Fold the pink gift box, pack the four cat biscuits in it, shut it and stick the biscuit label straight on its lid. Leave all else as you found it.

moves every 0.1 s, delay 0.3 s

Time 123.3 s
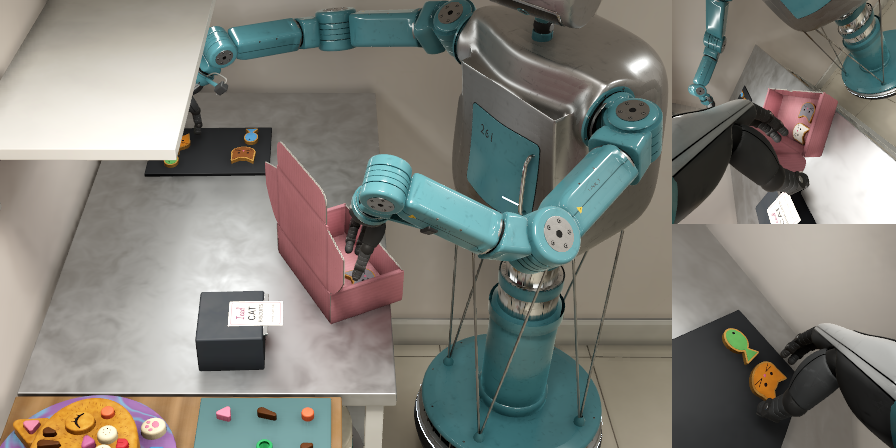C538 R412778694499600505401500486072t515503624i521590625m504590625e501732728 L509746543474596487501487401062t515491624i521415625m504415626e580727531

hold
R500504500t500504500i500497500m500497500
R500508500t500506500i500495500m500495500
R500509500t500506500i500495500
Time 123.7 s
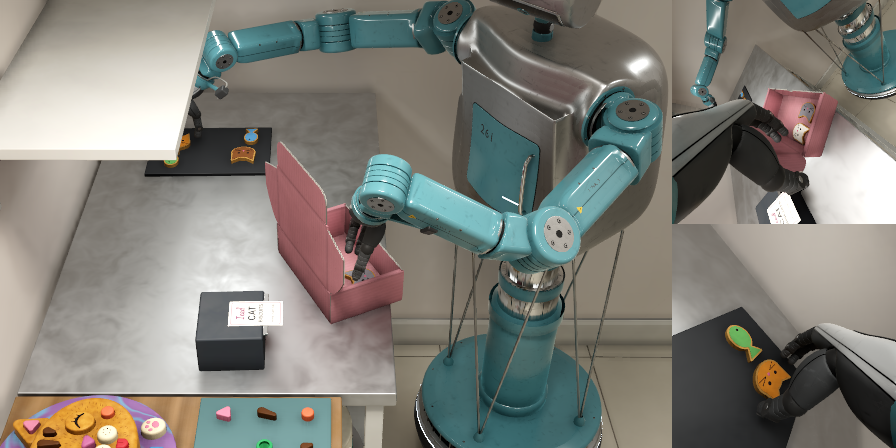C538 R412779694499600505401500486072t515503624i521590625m504590625e501732728 L509746543474596487501487401062t515491624i521415625m504415626e580727531

R500507500t500505500i500495500m500495500
R500504500t500505500i500495500m500495500
Rt500505500i500495500m500495500
Ri500495500m500495500
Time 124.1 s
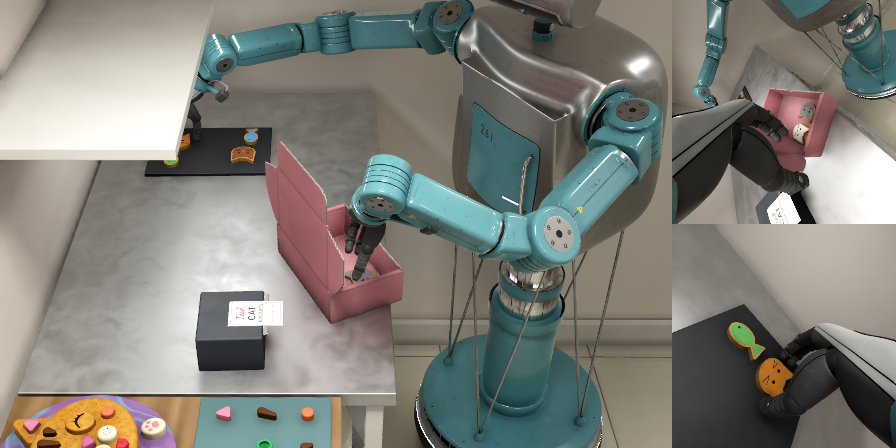C538 R412782694499600505401500486061t515509624i521585625m504585625e501733727 L509746543474596487501487401062t515491624i521415625m504415626e580727531

Rt500504500i500495500m500495500
Rt500504500i500495500m500495500
Rt500499500i500495500m500499500
Ri500495500
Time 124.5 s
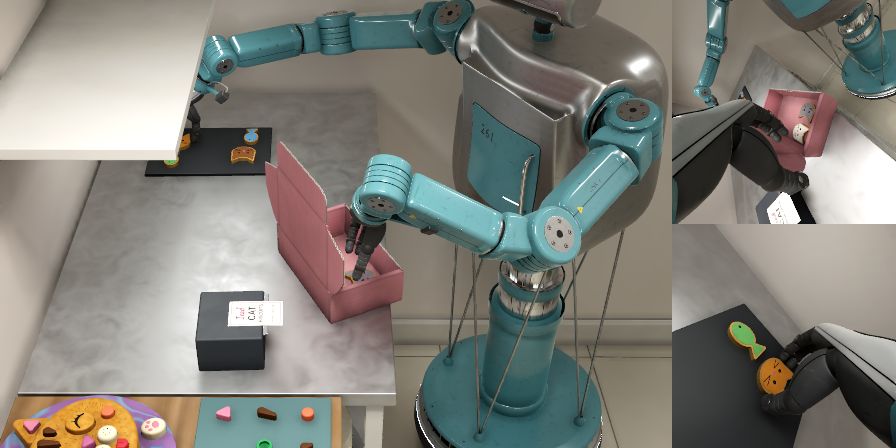C538 R412782694499600505401499486052t515512624i521581625m504579625e501733727 L509746543474596487501487401062t515491624i521415625m504415626e580727531

Ri500495500m500501500
Rt500502500i500499500m500499500
R501502501t500507500i500498500m500498500
R501499501t501511499i500495499m500496499
R500494500t501512499i500493499
R500485500m500496499e498491502
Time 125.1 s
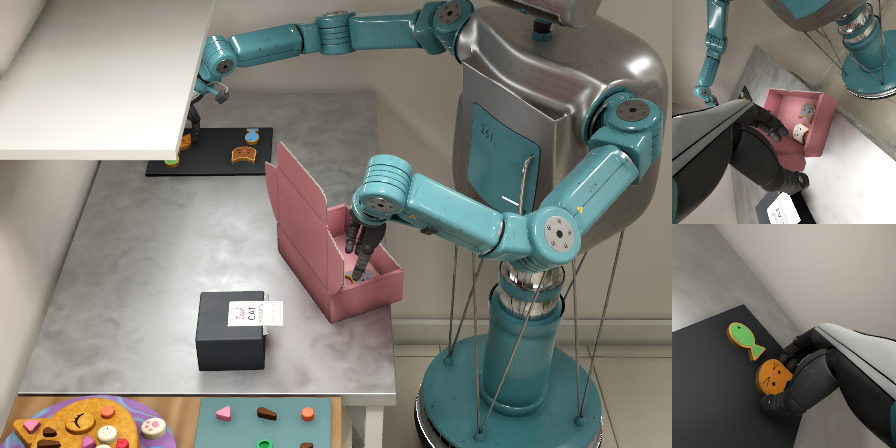C538 R412782694498600505401499486051t515512624i521578625m504577626e501733727 L509746543474596487501487401062t515491624i521415625m504415626e580727531

R500481500t500511499i500492499m501495499
R500486500
Ri500493499
hold
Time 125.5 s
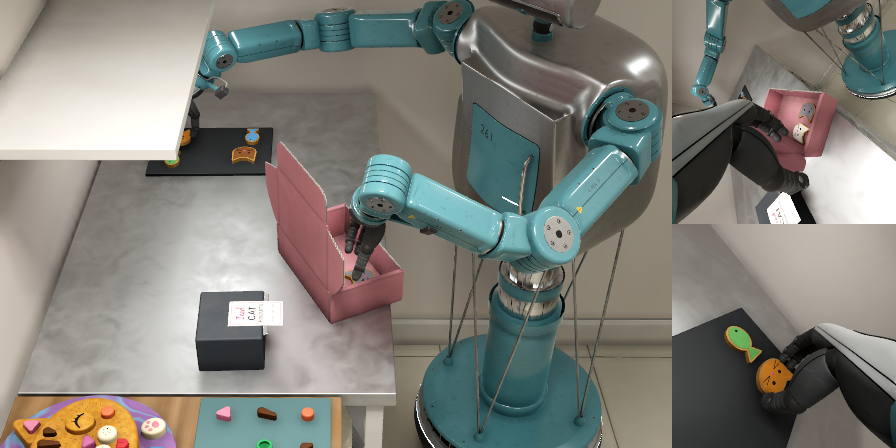C538 R412777694499600505401500486049t515514624i521578625m504577625e501730728 L509746543474596487501487401062t515491624i521415625m504415626e580727531

hold
R502480497500499500500
R506462490500496500500
R517467474500491501500
R528484457500485501500
